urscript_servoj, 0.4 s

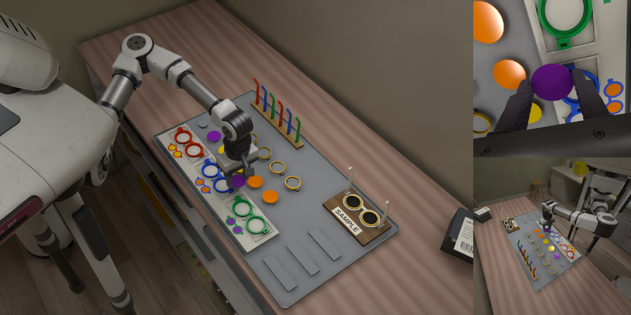R joints -25 102 92 126 81 82 9, 546 -242 68, 0 0 -100, -94 33 0, 46. Torso joints 606. Base. Camera -111 -735 1134, 52 39 -76, 59 -81 -1
servoj([-0.4320, 1.7784, 1.6047, 2.1958, 1.4196, 1.4233, 0.1630])
rq_move(149)
set_torso([0.606])
set_base([0.000, 0.000, 0.0000])

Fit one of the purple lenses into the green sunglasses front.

servoj([-0.1502, 1.7841, 1.6224, 2.1187, 1.4130, 1.4132, -0.0383])
rq_move(152)
